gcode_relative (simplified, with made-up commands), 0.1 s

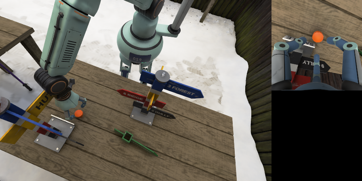R 444 -332 110, 0 -1 -100, 50 87 0, 60, tips 0 -38 147, 33 19 147, -33 19 147. Base. Camera 674 -98 727, -51 10 -86, -1 99 13

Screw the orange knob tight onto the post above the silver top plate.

G91 G1 X-0.6 Y0.1 Z-2.0 A0.0 B0.0 C0.0 S58.3
M100 (thumb) 0.0 1.2 -0.8
M100 (index) -1.7 -1.0 -0.5
M100 (middle) 1.4 -0.9 -0.9
